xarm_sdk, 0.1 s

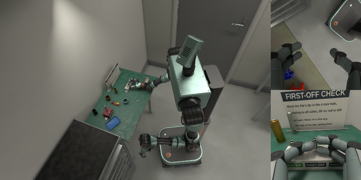R 474 -488 49, 90 -43 -10, -43 -90 -1, 2, tips 0 -11 130, 12 8 131, -12 8 131. L 347 262 129, -2 3 -100, -83 -55 0, 59, tips 0 39 146, 12 -37 146, -12 -38 147. Base. Camera 304 676 1533, 6 -58 -81, -99 6 -12
right.set_servo_cartesian([474.3, -488.1, 49.4, -175.5, -84.0, -30.1])
right.set_gripper_position(15)
right.move_thumb(0.0, -11.1, 130.1)
right.move_index(11.5, 8.0, 131.1)
right.move_middle(-11.5, 8.3, 131.1)
left.set_servo_cartesian([347.3, 262.4, 129.2, 179.9, 2.2, -56.4])
left.set_gripper_position(399)
left.move_thumb(0.0, 38.7, 145.8)
left.move_index(11.5, -37.4, 146.4)
left.move_middle(-11.5, -37.6, 146.9)
base.move(0.0, 0.0, 0.0)

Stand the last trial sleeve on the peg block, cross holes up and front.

right.set_servo_cartesian([474.3, -487.9, 49.5, -175.7, -84.0, -29.9])
right.set_gripper_position(3)
right.move_thumb(0.0, -12.1, 130.1)
right.move_index(11.5, 7.1, 131.1)
right.move_middle(-11.5, 7.4, 131.1)
left.set_servo_cartesian([347.3, 262.5, 129.2, 180.0, 2.2, -56.4])
left.set_gripper_position(403)
left.move_thumb(0.0, 39.0, 145.8)
left.move_index(11.5, -37.7, 146.4)
left.move_middle(-11.5, -37.5, 146.8)
base.move(-0.1, 0.0, 0.0)
